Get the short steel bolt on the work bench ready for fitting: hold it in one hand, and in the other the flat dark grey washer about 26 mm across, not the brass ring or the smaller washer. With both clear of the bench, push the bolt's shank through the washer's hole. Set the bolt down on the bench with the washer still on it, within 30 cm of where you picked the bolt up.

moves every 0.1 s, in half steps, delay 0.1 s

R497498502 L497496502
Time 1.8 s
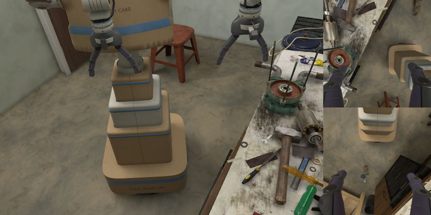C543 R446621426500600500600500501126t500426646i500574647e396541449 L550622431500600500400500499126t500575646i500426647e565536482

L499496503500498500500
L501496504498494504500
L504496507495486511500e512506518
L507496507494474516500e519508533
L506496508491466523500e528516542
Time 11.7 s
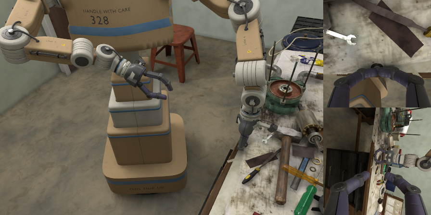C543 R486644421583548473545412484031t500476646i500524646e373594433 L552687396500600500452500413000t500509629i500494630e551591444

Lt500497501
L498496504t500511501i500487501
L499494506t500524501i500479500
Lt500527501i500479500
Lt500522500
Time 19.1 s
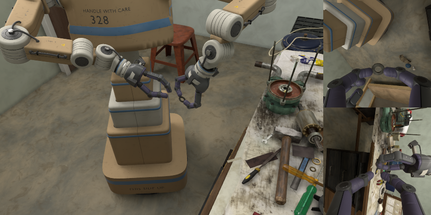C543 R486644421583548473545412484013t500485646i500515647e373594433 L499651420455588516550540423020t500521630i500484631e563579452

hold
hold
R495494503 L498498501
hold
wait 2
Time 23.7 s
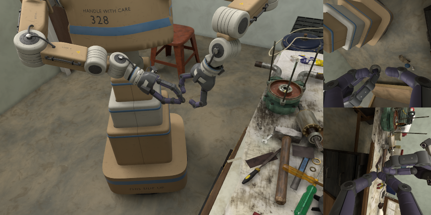C543 R497650418583548473545412484000t500493646i500507646e384600435 L506650419454587516550540423030t500524630i500477631e565577454

L603528492512454471500e513480516
R497496502 L608532493513444465500e513490513
L608534493510440465500e511502512
L607536491508440466500e507510507
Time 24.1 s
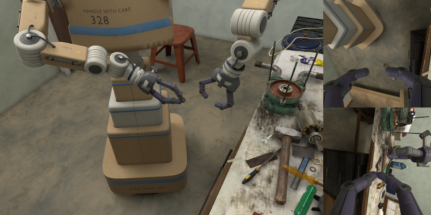C543 R497650418583548473545412484000t500493646i500507646e383600435 L527655418466593511577534446030t500524630i500477631e569574459

L610538492506438465500e509512506
L612538491501436466500e510514508
L603540492497440471500e507516507
L597550491497444473500
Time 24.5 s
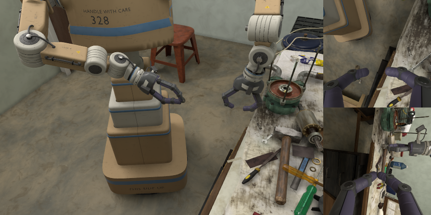C543 R497650418583548473545412484000t500493646i500507646e383600435 L551664415485599505598515487030t500524630i500477631e571576461

L578560491496458479500
L553564489496474486500
L526554492497488492500
L512540497
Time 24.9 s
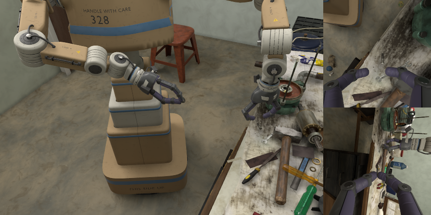C543 R497650418583548473545412484000t500493646i500507646e383600435 L568676413498600501598502518030t500524630i500477631e571582461

L502520499
hold
L498498501
hold
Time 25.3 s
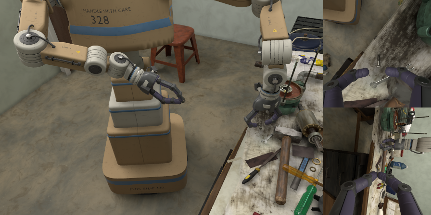C543 R497650418583548473545412484000t500493646i500507646e383600435 L570682412500600500598500520030t500524630i500477631e570585459

hold
L499504503500496500500t500498499i500502499
L502512503500494500500t500496499i500505498
L502518503497494499500t500499499i500501499
L502518503497494499500t500498500i500503499
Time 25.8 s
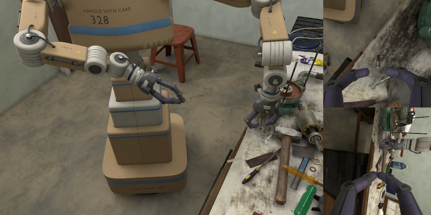C543 R497650418583548473545412484000t500493646i500507646e383600435 L571684412500600500598500522027t500522630i500478630e569586459

L501514504t500498499i500504499
L498508501
L498502501500500500500t500498501i500502501
Lt500500501i500501500
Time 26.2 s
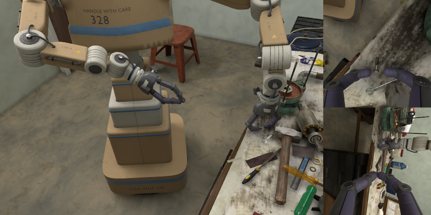C543 R497650418583548473545412484000t500493646i500507646e383600435 L571688412500600499597500525020t500520629i500482629e569588459

Lt500499501i500499501
L497496502t500499499i500502499
Lt500501500i500499501
Lt500499500i500500501
Lt500495501i500504501
L495498503
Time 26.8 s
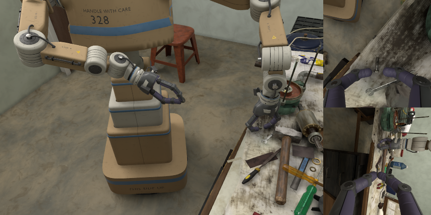C543 R497650418583548473545412484000t500493646i500507646e383600435 L571688412500600499597500525019t500519630i500483630e569588459

Li500505500
Lt500497500i500505500
Lt500497500i500505500
Li500505500
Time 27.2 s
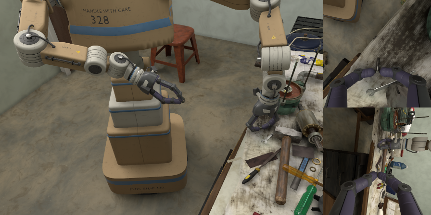C543 R497650418583548473545412484000t500493646i500507646e383600435 L571688412500600499597500524008t500513630i500488630e569588459

Lt500501499i500501499
Lt500499498i500504497
hold
Lt500497499i500505498
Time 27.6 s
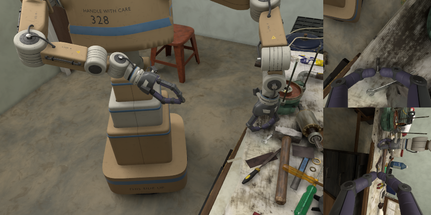C543 R497650418583548473545412484000t500493646i500507646e383600435 L571688412500600500597500524007t500513629i500490630e569588459

hold
Li500504499
hold
R497498502 L497494502t500497499
